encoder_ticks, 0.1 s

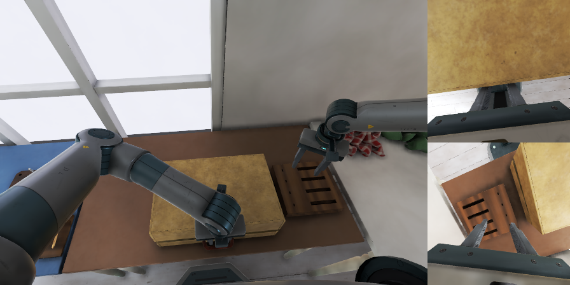R joints 89 64 -119 120 -107 65 -90, 464 -369 168, 0 0 -100, 50 87 0, 66. L joints 61 6 -112 125 -128 88 125, 275 -38 94, 1 0 -100, 0 -100 0, 40. Torso joints 845. Base. Head -5 53. Camera 129 -9 802, 60 -5 -80, -9 -100 0
3060,2775,695,3415,834,2785,1025,66,2746,2115,777,3467,595,3054,3472,40,845,0,0,2048,1988,2647

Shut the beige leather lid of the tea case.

3060,2776,695,3415,834,2785,1024,66,2727,2116,762,3440,574,3038,3457,30,845,0,0,2048,1988,2647
